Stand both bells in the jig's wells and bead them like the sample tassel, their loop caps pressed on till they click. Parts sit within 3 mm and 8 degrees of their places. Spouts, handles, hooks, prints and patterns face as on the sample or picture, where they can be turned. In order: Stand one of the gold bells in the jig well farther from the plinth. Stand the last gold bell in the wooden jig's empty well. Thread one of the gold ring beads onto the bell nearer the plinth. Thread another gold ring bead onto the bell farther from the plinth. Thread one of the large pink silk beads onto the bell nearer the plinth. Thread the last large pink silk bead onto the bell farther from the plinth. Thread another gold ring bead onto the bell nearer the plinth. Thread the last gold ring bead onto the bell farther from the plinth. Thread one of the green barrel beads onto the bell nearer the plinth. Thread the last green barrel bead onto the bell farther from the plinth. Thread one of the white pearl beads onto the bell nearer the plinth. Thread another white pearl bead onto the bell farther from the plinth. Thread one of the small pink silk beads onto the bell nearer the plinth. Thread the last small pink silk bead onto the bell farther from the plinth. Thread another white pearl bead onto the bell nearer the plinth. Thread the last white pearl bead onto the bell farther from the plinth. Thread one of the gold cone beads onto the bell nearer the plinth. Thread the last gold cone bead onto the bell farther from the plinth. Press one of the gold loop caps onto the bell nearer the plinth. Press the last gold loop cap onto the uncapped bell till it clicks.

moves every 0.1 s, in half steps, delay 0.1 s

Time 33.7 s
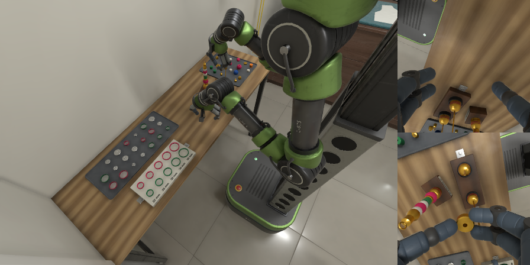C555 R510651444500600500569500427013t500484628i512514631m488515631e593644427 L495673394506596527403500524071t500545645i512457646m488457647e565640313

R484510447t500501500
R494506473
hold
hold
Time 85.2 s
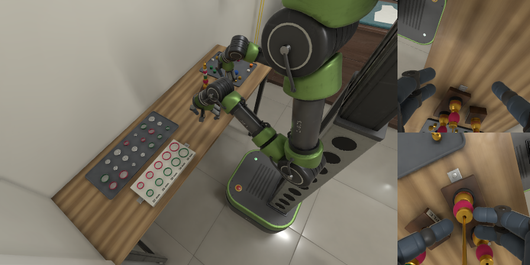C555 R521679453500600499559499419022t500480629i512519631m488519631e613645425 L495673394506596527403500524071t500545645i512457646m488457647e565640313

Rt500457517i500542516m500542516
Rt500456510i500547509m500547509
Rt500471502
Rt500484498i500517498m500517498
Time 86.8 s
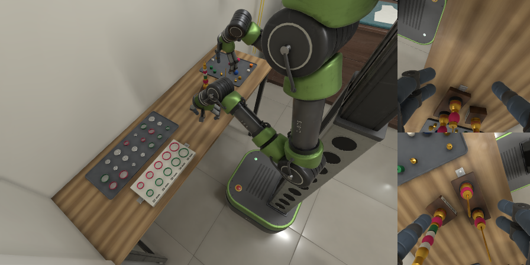C555 R520653456500600499559500419079t500451646i512549647m488547646e601645428 L495673394506596527403500524071t500545645i512457646m488457647e565640313

R464516626502510500500t500512500i500488500m500488500
R466558624502510500500t500512500i500488500m500488500
R469584617502510500500t500512500i500488500m500488500
R471602607502510500500t500512500i500488500m500488500 L502498498
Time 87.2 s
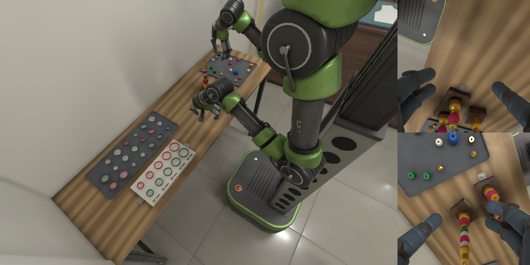C555 R515652474500600500555500416051t500465646i512535647m488533647e591643433 L495673394506596527403500524071t500545645i512457646m488457647e565640313

R472612601502510500500t500511500i500488500m500490500
R470616598502510502500t500503499i500497499m500498499
R470618597502510502500t500508497i500493498m500494498
R473618595502510502500t500502500i500499500m500499500
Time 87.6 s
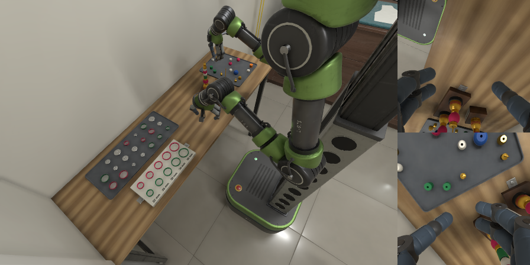C555 R510668490501600500550499414027t500478646i512523647m488521646e589643437 L495673394506596527403500524071t500545645i512457646m488457647e565640313

R473614593502510502500t500507498i500494499m500495499
R479598578t500510497i500492498m500492498
R484574560502506502500t500500501i500499500m500500501
R490548535t500503500i500497500m500497500
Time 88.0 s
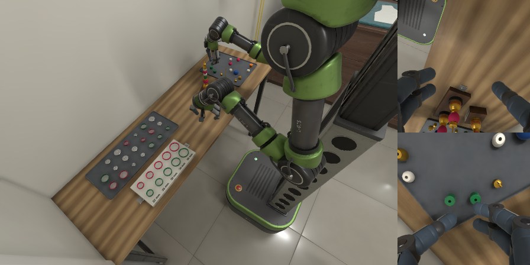C555 R506685505500600499546499411016t500484643i512518645m488517645e584641442 L495673394506596527403500524071t500545645i512457646m488457647e565640313

R495524517t500493503i500503502m500504502
hold
hold
hold
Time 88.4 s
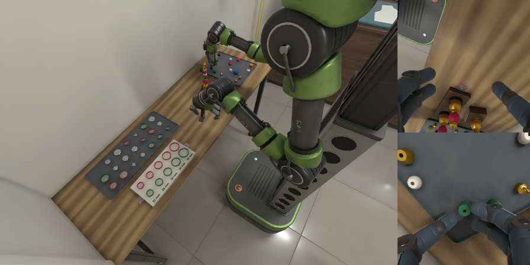C555 R504691510500600500545500410018t500482645i512518646m488518646e583640444 L495673394506596527403500524071t500545645i512457646m488457647e565640313

hold
R502510500
R502520500500500498500
R502530500
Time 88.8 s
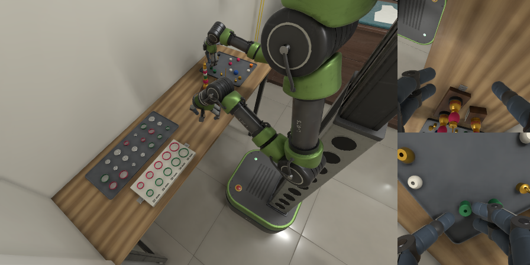C555 R504692510500600500545500411021t500480646i512518647m488519647e583640444 L495673394506596527403500524071t500545645i512457646m488457647e565640313

R500530500t500505500i500496500m500496500
R500524500i500495500m500495500
Rt500506500i500495500m500495500
Rt500506500i500495500m500495500
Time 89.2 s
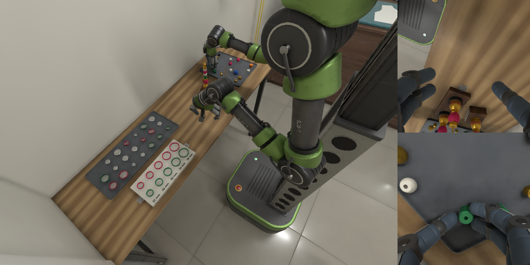C555 R504696510501600500545500410014t500484646i512515647m488516647e582640444 L495673394506596527403500524071t500545645i512457646m488457647e565640313

Ri500495500m500495500
R502500498t500503499i500498499m500498499
hold
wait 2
R501480496
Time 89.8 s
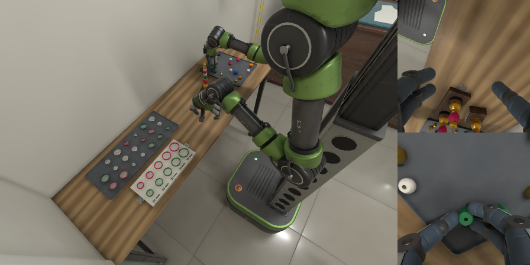C555 R504697510500600500545500410011t500486646i512514647m488514646e582640444 L495673394506596527403500524071t500545645i512457646m488457647e565640313

R502458490
R502428472500496502500
R504406452500494500500
R505392432500490500500
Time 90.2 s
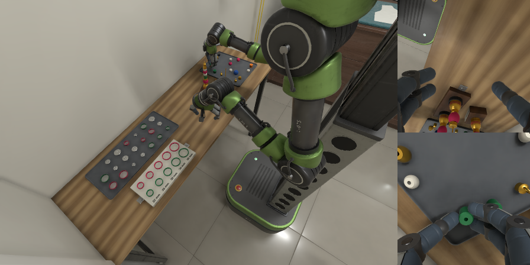C555 R504690508500600500545500411011t500486646i512514647m488514646e583640444 L495673394506596527403500524071t500545645i512457646m488457647e565640313

R507388416500486500500
R507388408498484500500
R507388404498484500500
R508390402498484500500
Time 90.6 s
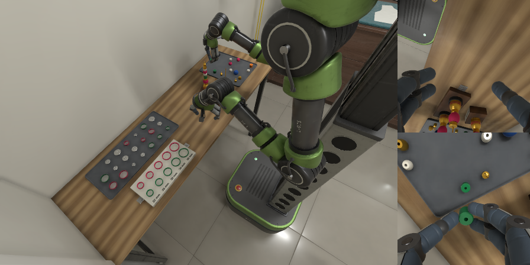C555 R505673496500600501551501414011t500486646i512514647m488514646e585641440 L495673394506596527403500524071t500545645i512457646m488457647e565640313

R506392400500484500500
R507400394500484500500
R508408386498484500500
R510422376498484500500
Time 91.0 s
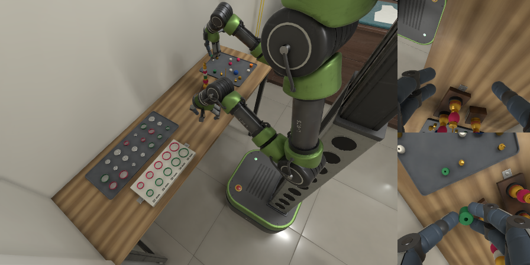C555 R505657481499600501558501419011t500486646i512514647m488514646e586642436 L495673394506596527403500524071t500545645i512457646m488457647e565640313

R509436368498484498500
R510456362498484498500
R508472360498484500500
R509486358498484500500
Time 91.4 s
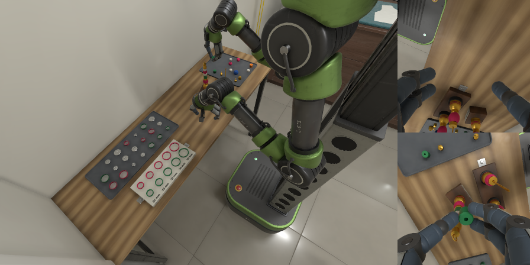C555 R506648461500600501565500424011t500486646i512514647m488514646e586642432 L495673394506596527403500524071t500545645i512457646m488457647e565640313

R508492362498484500500
R509496382498486500500
R509498408
R505500444
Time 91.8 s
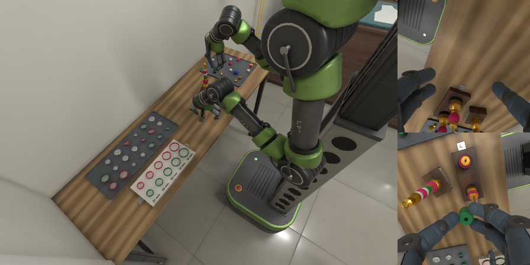C555 R507646441500600500571500429011t500486646i512514647m488514646e588643427 L495673394506596527403500524071t500545645i512457646m488457647e565640313

hold
R502500488500498500500
R503498496
hold
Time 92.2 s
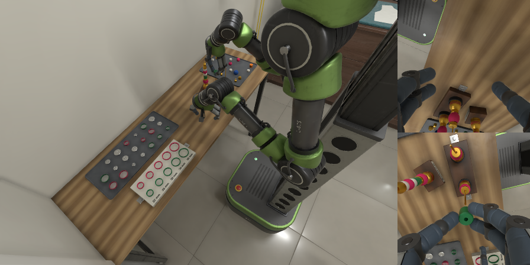C555 R507647435500600500572500431011t500486646i512514647m488514646e588643426 L495673394506596527403500524071t500545645i512457646m488457647e565640313

hold
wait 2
R502516500
R502530500
R502540500
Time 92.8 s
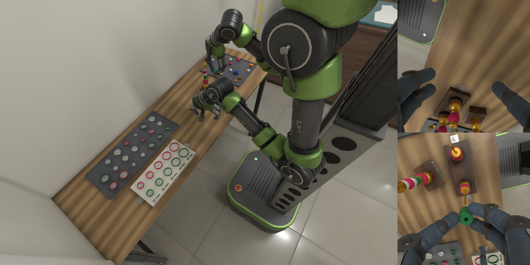C555 R507647435500600500572500431011t500486646i512514647m488514646e588643426 L495673394506596527403500524071t500545645i512457646m488457647e565640313

R502540500
R502538500
R502540498
R502554498
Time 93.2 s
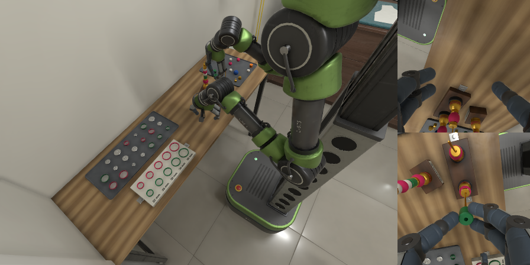C555 R507653436500600500572500431011t500486646i512514647m488514646e592644426 L495673394506596527403500524071t500545645i512457646m488457647e565640313

R502572498
R502586498
R502592500
R502580500
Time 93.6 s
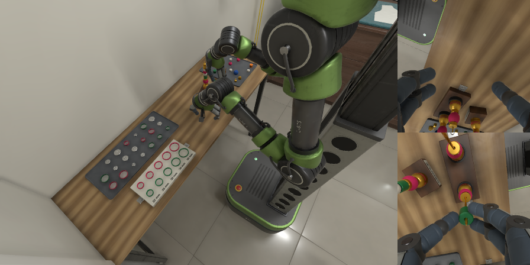C555 R507663435500600500572500431011t500486646i512514647m488514646e597645426 L495673394506596527403500524071t500545645i512457646m488457647e565640313

R502564500t500502499
R502540498t500501500i500499500m500499500
R502524498t500499500i500501500m500501500
Rt500498500i500502500m500502500
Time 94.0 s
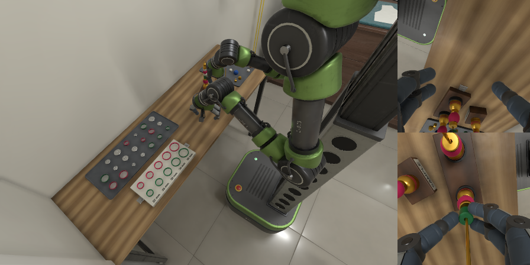C555 R507674436500600500572500431011t500486646i512514647m488514647e601645426 L495673394506596527403500524071t500545645i512457646m488457647e565640313

Rt500496500i500504500m500504500
Rt500495500i500505500m500505500
Ri500503500m500503500
hold
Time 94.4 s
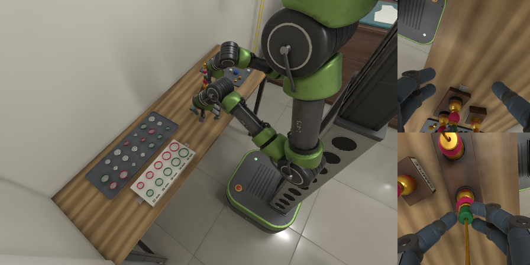C555 R507675435500600500572500431018t500482646i512517647m488518647e602645426 L495673394506596527403500524071t500545645i512457646m488457647e565640313

hold
R502480500
R502456500
R502420500
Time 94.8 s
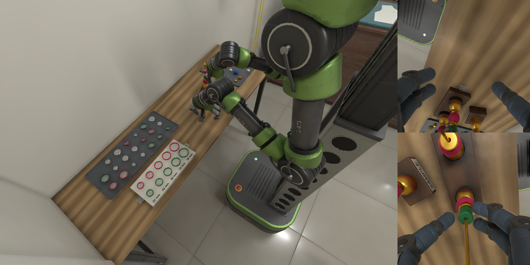C555 R507674435500600500572500431022t500480646i512519647m488519647e602645426 L495673394506596527403500524071t500545645i512457646m488457647e565640313

R502394502
R504378513500504500500
R503376531500508500500
R506396564500518500500
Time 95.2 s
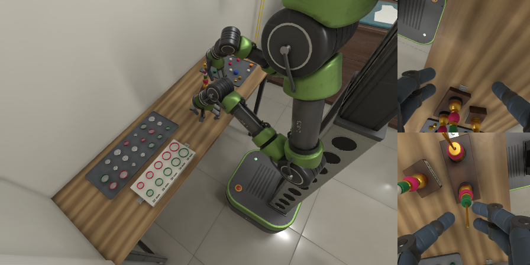C555 R507659436500600500572500430022t500480646i512519647m488519647e597645426 L495673394506596527403500524071t500545645i512457646m488457647e565640313

R507426596500526500500
R507468619500532500500
R508506629500534500500
R508538627500538498500
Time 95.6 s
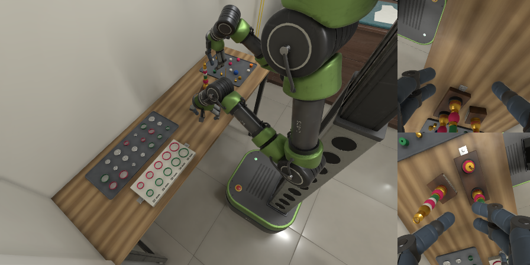C555 R508648450499600500562500422022t500480646i512519647m488519647e588643428 L495673394506596527403500524071t500545645i512457646m488457647e565640313

R507560623500540498500
R506576616500540500500
R506586612502538500500
R507592608502538500500
